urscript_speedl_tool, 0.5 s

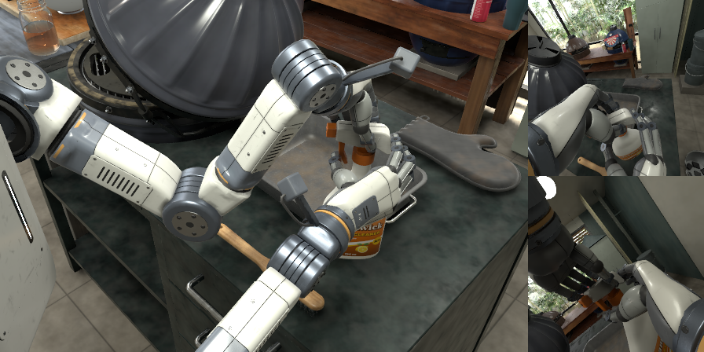R 145 475 612, 5 8 100, 96 -28 -2, 70, tips 13 7 126, 22 92 126, 3 91 126, -12 92 121, -28 93 107. L 153 447 620, 39 92 7, -16 15 -98, 18, tips 15 -25 125, 21 -59 125, 5 -58 125, -13 -55 122, -27 -55 109. Camera 781, 0 65 76, 100 0 0

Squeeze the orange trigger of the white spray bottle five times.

speedl(in_tool([0.000, 0.000, 0.000, 0.00, 0.00, 0.00]), a=5) # right
rq_move(0) # right
set_thumb([-0.002, -0.068, -0.004]) # right
set_index([0.002, 0.053, -0.008]) # right
set_middle([0.000, 0.040, -0.002]) # right
set_ring([0.000, 0.029, 0.000]) # right
set_little([0.000, 0.027, -0.013]) # right
speedl(in_tool([0.000, 0.000, 0.000, 0.00, 0.00, 0.00]), a=5) # left
rq_move(247) # left
set_thumb([0.000, 0.000, 0.000]) # left
set_index([0.000, 0.000, 0.000]) # left
set_middle([0.000, 0.000, 0.000]) # left
set_ring([0.000, 0.000, 0.000]) # left
set_little([0.000, 0.000, 0.000]) # left
